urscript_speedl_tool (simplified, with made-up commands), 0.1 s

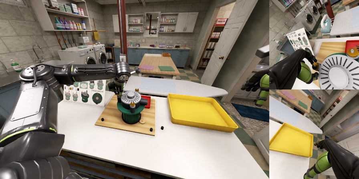R 470 215 290, 0 100 -1, 50 1 87, 96, tips 15 -12 123, 21 106 124, 4 106 125, -13 107 122, -28 104 102. L -103 348 476, 0 100 -1, 59 -1 -80, 33, tips 9 -23 123, 24 -71 125, 6 -71 126, -10 -41 66, -22 -39 60. Base. Camera 1424, 0 55 84, 100 0 0

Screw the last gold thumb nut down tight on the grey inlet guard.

right: speedl(in_tool([0.000, 0.000, 0.000, 0.00, 0.00, 0.00]), a=5)
right: rq_move(0)
right: set_thumb([0.000, 0.000, 0.000])
right: set_index([0.000, 0.000, 0.000])
right: set_middle([0.000, 0.000, 0.000])
right: set_ring([0.000, 0.000, 0.000])
right: set_little([0.000, 0.000, 0.000])
left: speedl(in_tool([0.000, 0.000, 0.000, 0.02, 0.03, -2.06]), a=5)
left: rq_move(167)
left: set_thumb([0.016, 0.004, 0.006])
left: set_index([0.000, 0.000, 0.000])
left: set_middle([0.000, 0.000, 0.000])
left: set_ring([0.000, 0.000, 0.000])
left: set_little([0.000, 0.000, 0.000])
set_base([0.000, 0.000, 0.00])
